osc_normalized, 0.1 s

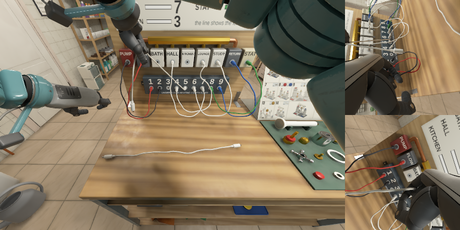R 553 77 299, 7 -32 -94, 99 16 2, 0, tips 16 41 107, 19 51 108, 7 45 62. L 491 257 176, 51 31 -80, -52 85 0, 12, tips 18 -28 106, 17 -66 107, 6 -43 74. Base. Head 0 41. Camera 200 0 411, 75 0 -66, 0 -100 0

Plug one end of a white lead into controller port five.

[0.000, 0.000, 0.000, 0.000, 0.000, 0.000, 1.00, 0.000, 0.000, 0.000, 0.000, 0.000, 0.000, 0.000, 0.000, 0.000, 0.000, 0.000, 0.000, 0.000, 0.000, 0.000, 0.75, 0.000, 0.000, 0.000, 0.000, 0.000, 0.000, 0.000, 0.000, 0.000, 0.000, 0.000, 0.000, 0.000, 0.000]
